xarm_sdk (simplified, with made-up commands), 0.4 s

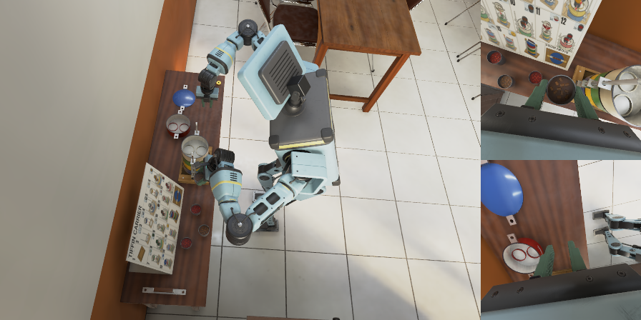R 467 -250 150, 0 0 -100, -100 0 0, 28. L 459 206 210, 47 6 -88, 10 -99 -1, 50. Base. Camera 383 841 1586, -7 -47 -88, -99 -4 10
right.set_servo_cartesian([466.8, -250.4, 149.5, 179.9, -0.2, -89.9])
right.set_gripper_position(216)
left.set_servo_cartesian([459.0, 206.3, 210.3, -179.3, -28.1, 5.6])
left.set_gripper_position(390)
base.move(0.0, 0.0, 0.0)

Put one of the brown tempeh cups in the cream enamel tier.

right.set_servo_cartesian([466.8, -250.2, 149.5, 179.9, -0.2, -89.9])
left.set_servo_cartesian([455.3, 111.6, 243.2, -179.6, -27.9, 3.4])
left.set_gripper_position(352)
base.move(0.0, 0.1, 0.0)
